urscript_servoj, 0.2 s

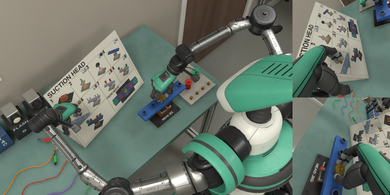R joints 115 34 -106 111 105 -43 -6, 417 48 970, 0 -1 -100, 19 98 -1, 22, tips 14 27 124, 24 64 125, 6 65 125, -10 41 58, -22 41 52. L joints 65 61 -23 74 95 -99 -52, 520 418 1052, 1 0 -100, -51 86 0, 65, tips 15 -7 125, 24 -87 126, 7 -87 125, -10 -41 66, -21 -39 59. Torso joints 236. Base. Camera -102 610 2099, 41 -37 -83, -68 -74 -1
servoj([2.0106, 0.5854, -1.8547, 1.9426, 1.8380, -0.7451, -0.1089]) # right
rq_move(197) # right
set_thumb([0.014, 0.027, 0.124]) # right
set_index([0.024, 0.064, 0.125]) # right
set_middle([0.006, 0.065, 0.125]) # right
set_ring([-0.010, 0.041, 0.058]) # right
set_little([-0.022, 0.041, 0.052]) # right
servoj([1.1353, 1.0731, -0.4048, 1.2997, 1.6592, -1.7241, -0.9002]) # left
rq_move(82) # left
set_thumb([0.015, -0.007, 0.125]) # left
set_index([0.024, -0.087, 0.126]) # left
set_middle([0.007, -0.087, 0.125]) # left
set_ring([-0.010, -0.041, 0.066]) # left
set_little([-0.021, -0.039, 0.059]) # left
set_torso([0.236])
set_base([0.000, 0.000, 0.0000])

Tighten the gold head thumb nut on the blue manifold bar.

servoj([2.1724, 0.5528, -1.9955, 2.0623, 1.5197, -0.6620, 0.5449]) # right
rq_move(235) # right
set_thumb([0.016, 0.042, 0.120]) # right
set_index([0.022, 0.055, 0.123]) # right
set_middle([0.006, 0.058, 0.122]) # right
set_ring([-0.011, 0.042, 0.056]) # right
set_little([-0.021, 0.042, 0.050]) # right
servoj([1.1365, 1.0725, -0.4054, 1.2997, 1.6580, -1.7241, -0.8999]) # left
set_middle([0.007, -0.086, 0.125]) # left
set_base([0.000, 0.000, -0.0002])
